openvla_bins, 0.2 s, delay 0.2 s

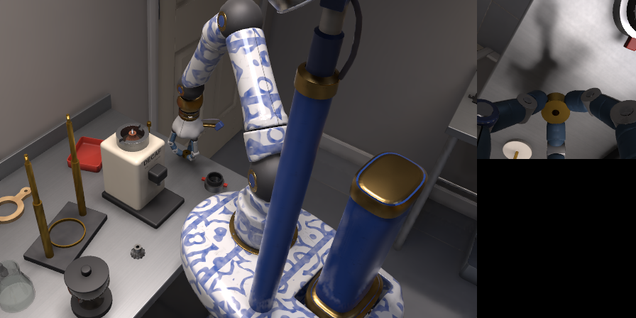R -157 -20 1514, -12 70 70, -45 59 -67, 19, tips 0 -18 146, 15 8 146, -16 9 146. Base. Camera 1073, 11 -74 -67

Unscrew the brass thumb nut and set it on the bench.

127 136 135 123 144 142 8 128 128 128 128 128 128 128 128 128 128 128 128
